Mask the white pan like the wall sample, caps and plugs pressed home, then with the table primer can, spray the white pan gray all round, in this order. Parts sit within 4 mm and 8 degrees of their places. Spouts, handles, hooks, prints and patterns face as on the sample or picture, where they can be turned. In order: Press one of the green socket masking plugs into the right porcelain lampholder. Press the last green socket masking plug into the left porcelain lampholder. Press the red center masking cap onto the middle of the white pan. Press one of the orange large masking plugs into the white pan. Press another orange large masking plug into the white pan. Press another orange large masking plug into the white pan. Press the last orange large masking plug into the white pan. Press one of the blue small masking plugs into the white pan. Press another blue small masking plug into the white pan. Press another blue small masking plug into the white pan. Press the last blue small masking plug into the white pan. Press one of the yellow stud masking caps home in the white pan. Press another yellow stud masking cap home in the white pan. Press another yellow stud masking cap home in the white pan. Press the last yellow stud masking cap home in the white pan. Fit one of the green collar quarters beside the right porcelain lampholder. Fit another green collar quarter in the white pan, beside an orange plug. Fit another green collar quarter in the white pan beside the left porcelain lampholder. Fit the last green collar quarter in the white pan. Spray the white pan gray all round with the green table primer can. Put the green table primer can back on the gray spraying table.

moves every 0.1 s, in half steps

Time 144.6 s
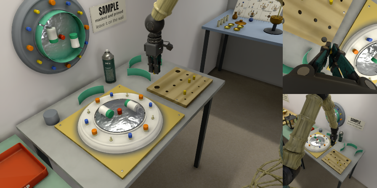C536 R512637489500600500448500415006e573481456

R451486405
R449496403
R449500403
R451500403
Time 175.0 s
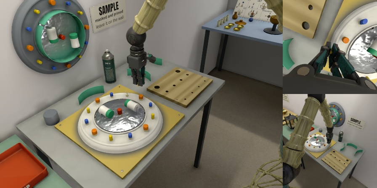C536 R491647478500600500448500415006e558492451

R411512458
R428514468
R460510481
hold
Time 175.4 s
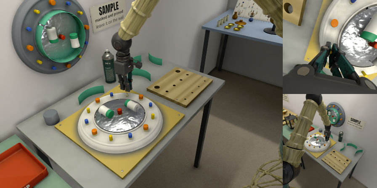C536 R478650472500600500448500415006e549499446

hold
hold
hold
hold
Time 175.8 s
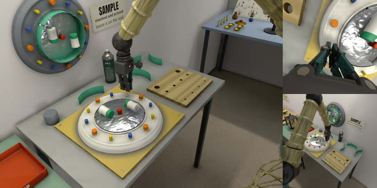C536 R479650472500600500448500415006e550498446

R500506500
R500514500
R500522500
R500522500
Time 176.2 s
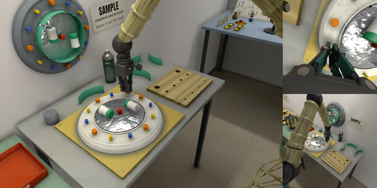C536 R479653473500600500448500415006e548500446

R500512500
hold
hold
R500504500
R500510500
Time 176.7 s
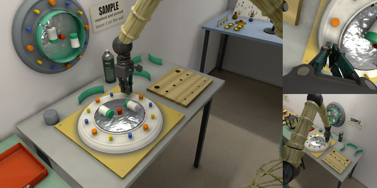C536 R479654473500600500448500415006e547502447

R500516500
R500518500
R500518500
R500522500
